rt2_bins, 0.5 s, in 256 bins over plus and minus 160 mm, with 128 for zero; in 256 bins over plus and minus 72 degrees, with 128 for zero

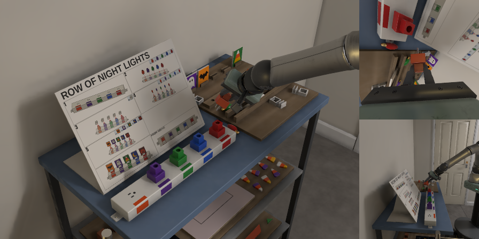R 677 -39 992, 52 -50 -70, 83 11 54, 21. Base. Camera 493 1015 1703, 24 -76 -61, -95 -30 0

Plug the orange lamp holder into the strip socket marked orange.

0 149 175 137 183 115 88 227 128 128 128
